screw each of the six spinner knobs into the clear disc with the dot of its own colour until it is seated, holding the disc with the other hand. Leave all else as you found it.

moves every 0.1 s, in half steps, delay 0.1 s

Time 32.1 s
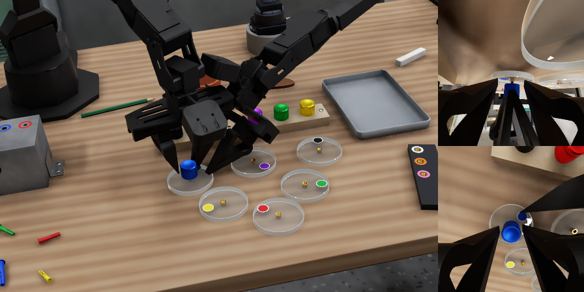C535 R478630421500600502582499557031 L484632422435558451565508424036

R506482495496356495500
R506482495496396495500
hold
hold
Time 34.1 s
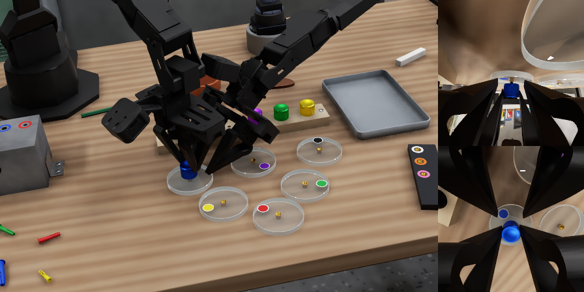C535 R478630421500600502563502422023 L484631422435558451565508424036

R504486492497654500500
R505486493497654500500
R505486493497644500500
R505486493496604498500
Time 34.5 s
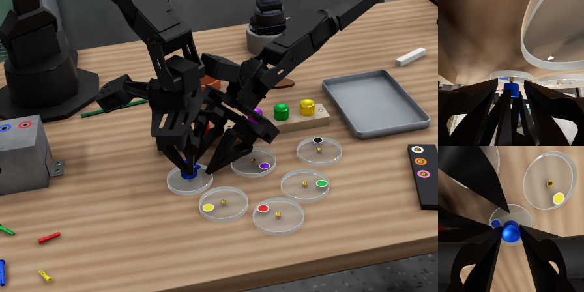C535 R478630421500600502470502405023 L484631422435558451565508424036

hold
hold
R503486495497506497500
hold
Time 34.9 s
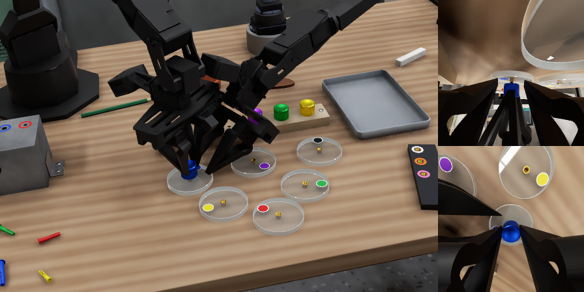C535 R478630421500600502448501415023 L484631422435558451565508424036

R503486495497494497510
R503484495496454495508
R505484493496404495500
R505484493496368495500
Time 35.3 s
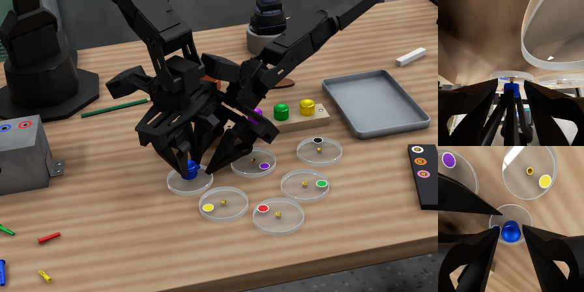C535 R478630421500600502459502409031 L484631422435558451565508424036

R505484493496354495500
R505484493496350495500
R505484493496348495500
R505484493496348495500
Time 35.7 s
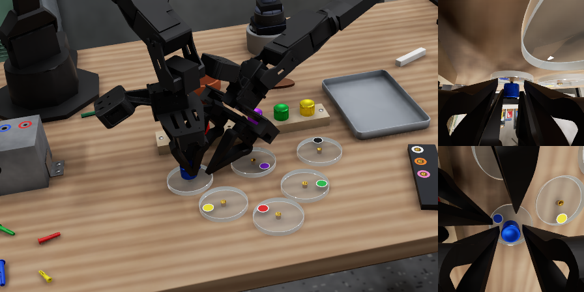C535 R478630421500600502540502408031 L484632422435558451565508424036

R505484493496348495500
R505482493496348495500
R505482493496348495500
R505482493495348494500
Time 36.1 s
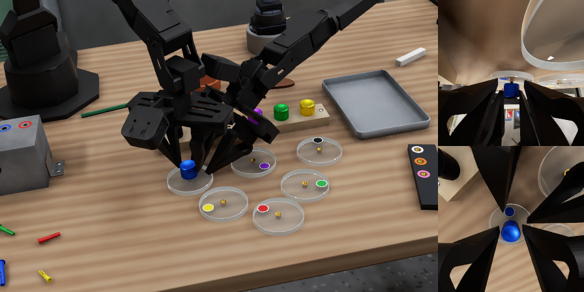C535 R478630421499600502596501473031 L484632422435558451565508424036

R505484493495348494500
R506484492495348494500
R505484493496346495500
R505484496496346495500
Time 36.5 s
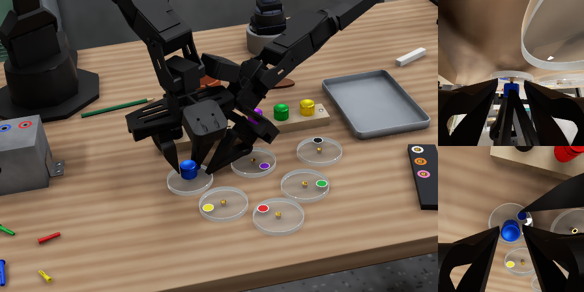C535 R478630421500600502583499556031 L484632422435558451565508424036

R505484496496356495500
R505484496496396495500
hold
hold
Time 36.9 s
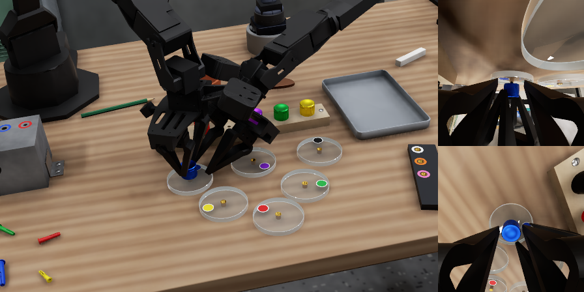C535 R478630421500600502523498597031 L484632422435558451565508424036

hold
R506484495497546497468
R506484495497596497500
R505486493499636498500
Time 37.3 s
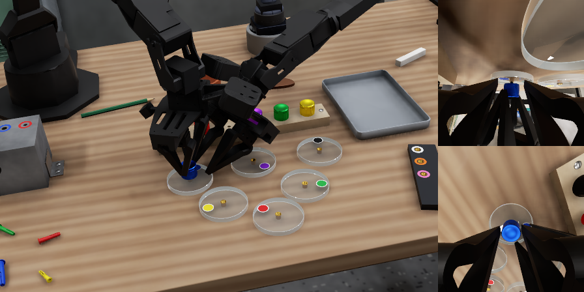C535 R478630421500600502539498592024 L484632422435558451565508424036

R503486495499648498500
R505486493499652498500
R505486493499654498500
R505486496497654500500
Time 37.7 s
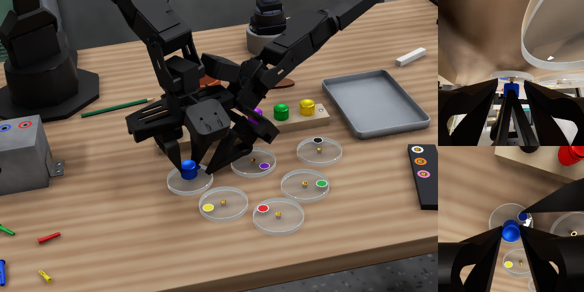C535 R478630421500600502595500531023 L484631422435558451565508424036

R505486496497652500500
R505486496497652500500
R505486496497652500500
R505486496497652500500
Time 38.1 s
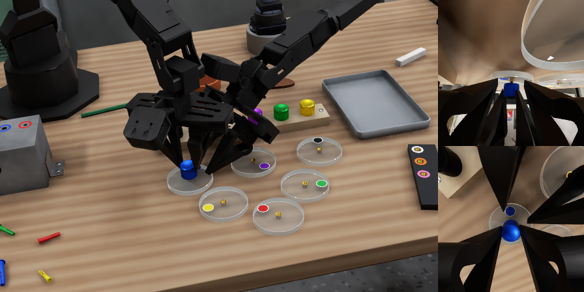C535 R478630421500600502590501456023 L484631422435558451565508424036

R506486495499652498500
R506486495497652500500
R506486495497652500500
R506486495497652500500
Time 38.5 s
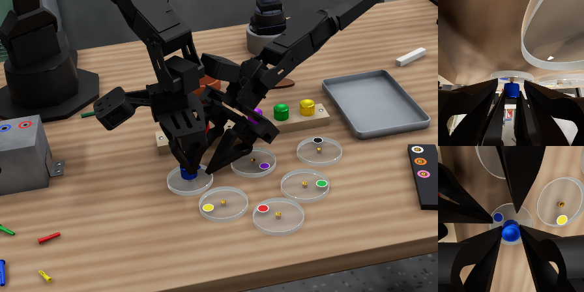C535 R478630421499600502523502403023 L484631422435558451565508424036

R506486495497644500500
R506486495497604497500
R506486495497556497500
hold
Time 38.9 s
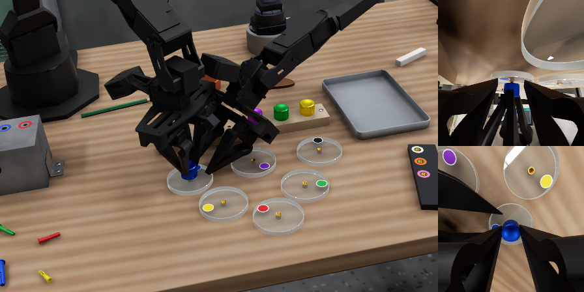C535 R478630421499600502452502412023 L484631422435558451565508424036

hold
R506486495496456495510
R505484493496406495508
R505484493496364495500
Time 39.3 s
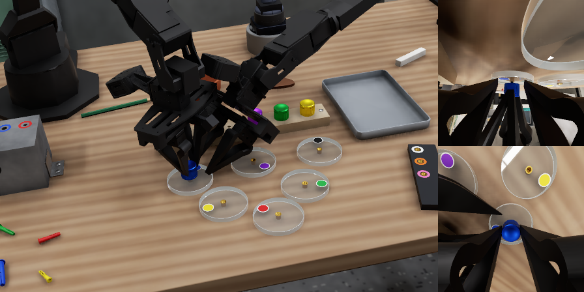C535 R478630421500600502458502409029 L484631422435558451565508424036

R505484493496350495500
R505484493496348495500
R506484495496348495500
R506484495496348495500
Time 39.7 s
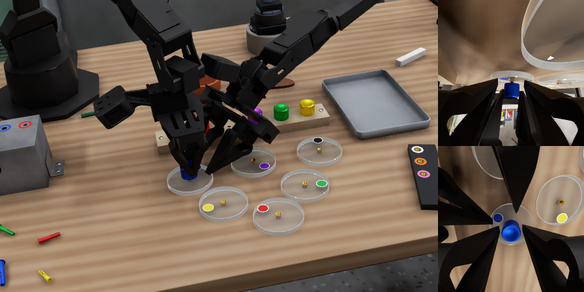C535 R478630421499600502540502409031 L484632422435558451565508424036

R506484495496348495500
R506484495496348495500
R506484495496348495500
R506484495496348495500
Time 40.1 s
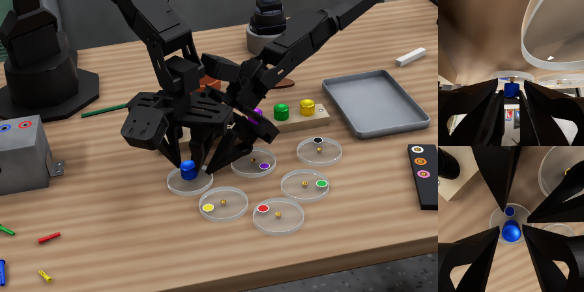C535 R478630421499600502596501472031 L484632422435558451565508424036

R506484495498346494500
R506484495498346494500
R506484495496346493500
R508484494495348494500
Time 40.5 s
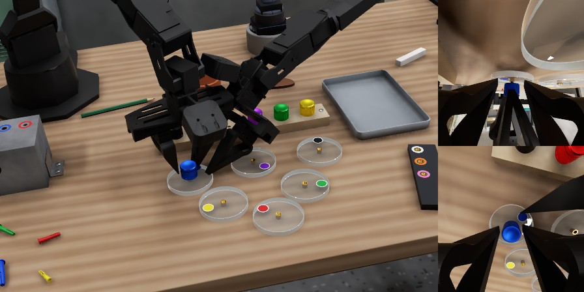C535 R478630421499600502582499557031 L484632422435558451565508424036

R506484492495356494500
R505484493496398495500
R505484493496444495500
hold
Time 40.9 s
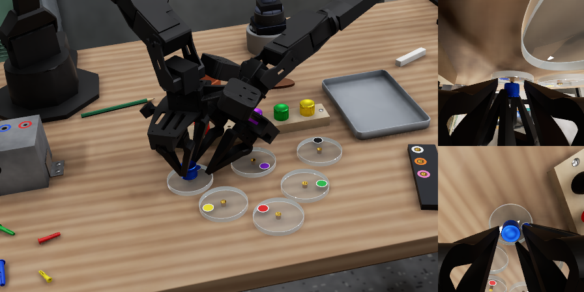C535 R478630421500600502523498597031 L484632422435558451565508424036

hold
R505484493497546497468
R505486493496596498500
R505486493497638500500
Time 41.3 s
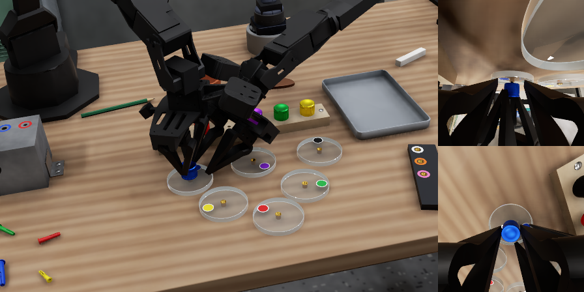C535 R478630421500600502529498596024 L484632422435558451565508424036

R505486493497650500500
R505486493497652500500
R505486493497652500500
R505486493497652500500
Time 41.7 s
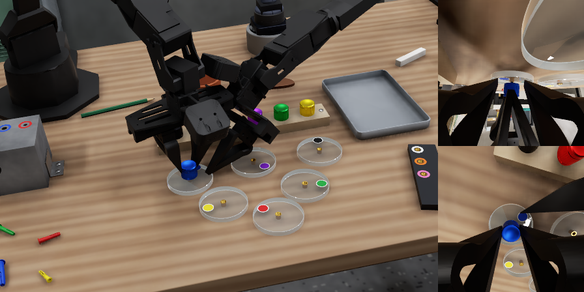C535 R478630421500600502591499541023 L484631422435558451565508424036

R505486493497652500500
R505486493497652500500
R505486493497652500500
R505486493497652500500
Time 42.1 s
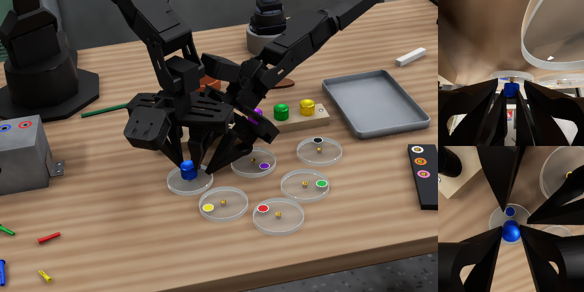C535 R478630421500600502584501446023 L484631422435558451565508424036

R505486493497652500500
R503486495497652500500
R503486495497652500500
R505486496497652500500
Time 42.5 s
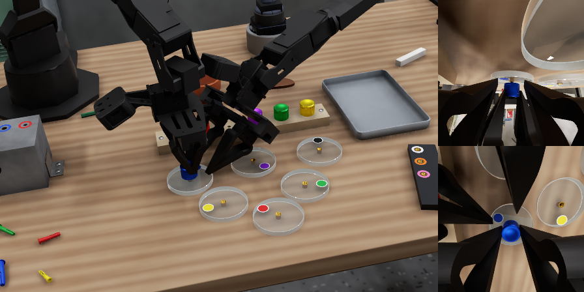C535 R478630421500600502523502403023 L484631422435558451565508424036

R505486496499644498500
R505486496499604498500
R505486496497558497500
hold
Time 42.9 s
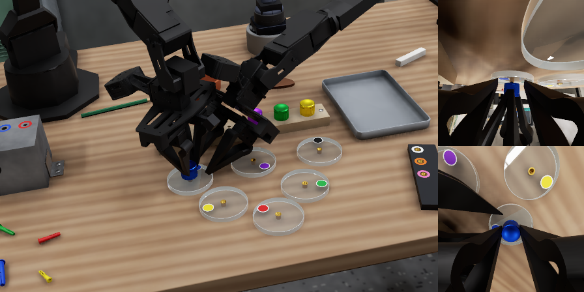C535 R478630421500600502452502412023 L484631422435558451565508424036

hold
R505486493496454495510
R505486493496404495508
R505486493496364495500
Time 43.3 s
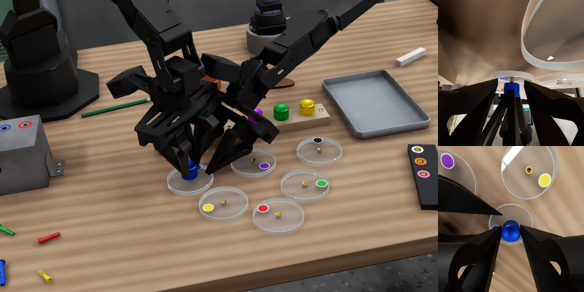C535 R478630421500600502458502409030 L484631422435558451565508424036

R505486493496352495500
R505486493496348495500
R505486493496348495500
R505484493496348495500
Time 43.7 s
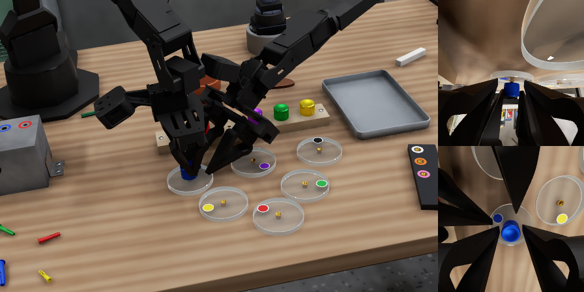C535 R478630421500600502540502409031 L484632422435558451565508424036

R505484493496348495500
R505484493496348495500
R505484493496348495500
R505484493496348495500
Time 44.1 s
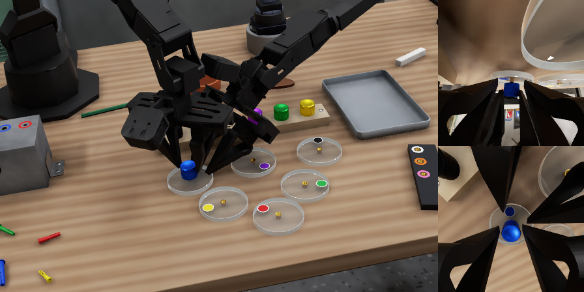C535 R478630421500600502596501473031 L484632422435558451565508424036

R505484493496348495500
R506484495495348494500
R508484494495346494500
R508484494495348494500
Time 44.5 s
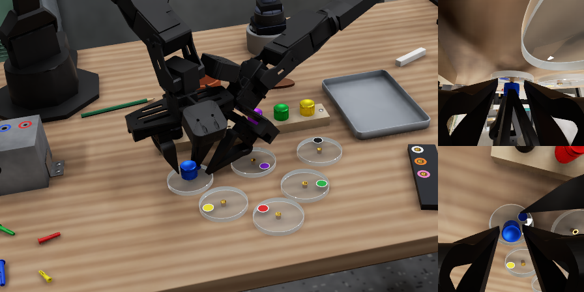C535 R478630421500600502582499557031 L484632422435558451565508424036

R506486495496356495500
R506486495496396495500
hold
hold
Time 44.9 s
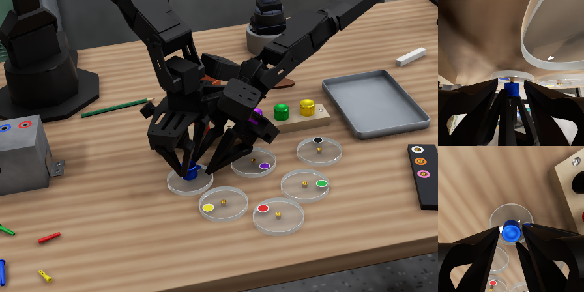C535 R478630421500600502523498597031 L484632422435558451565508424036

R506486495497494497500
hold
hold
R506486495497548497468
